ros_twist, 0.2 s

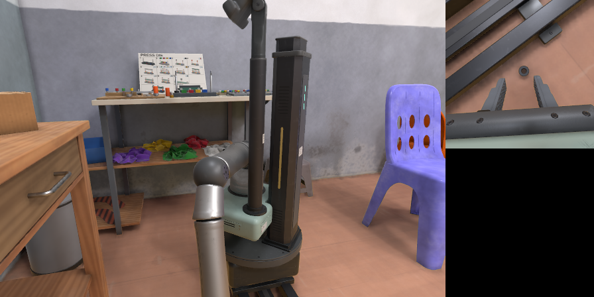R -241 504 116, -44 -7 -89, -21 98 3, 44. Base. Camera -402 906 876, 51 -82 -26, -85 -52 -1

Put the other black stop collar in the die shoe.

twist: {linear: {x: -0.096, y: 0.013, z: -0.171}, angular: {x: -0.13, y: 0.09, z: -0.30}}
gripper: {position: 0.044}
cmd_vel: {linear: {x: 0.000, y: 0.000}, angular: {z: 0.00}}
